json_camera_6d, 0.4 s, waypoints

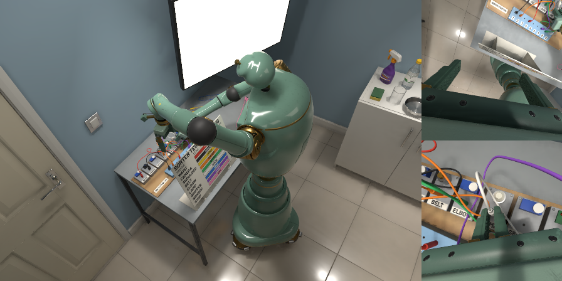R -213 -14 1894, -48 53 70, 8 -77 63, 10. L -178 -4 1313, 10 64 77, 39 -73 56, 110. Base. Camera 1487, -10 -63 -77
{"right": {"position": [-0.213, -0.014, 1.894], "rotation": [-0.874, -0.359, -0.328, 0.079, -0.771, 0.632], "gripper": 0.010}, "left": {"position": [-0.178, -0.004, 1.313], "rotation": [-0.914, -0.248, 0.322, 0.394, -0.731, 0.556], "gripper": 0.110}, "base": [0.000, 0.000, 0.000]}

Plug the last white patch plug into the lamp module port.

{"right": {"position": [-0.211, -0.008, 1.900], "rotation": [-0.877, -0.354, -0.324, 0.078, -0.771, 0.632], "gripper": 0.000}, "left": {"position": [-0.179, -0.004, 1.314], "rotation": [-0.914, -0.249, 0.319, 0.393, -0.732, 0.556], "gripper": 0.110}, "base": [0.000, 0.000, 0.001]}
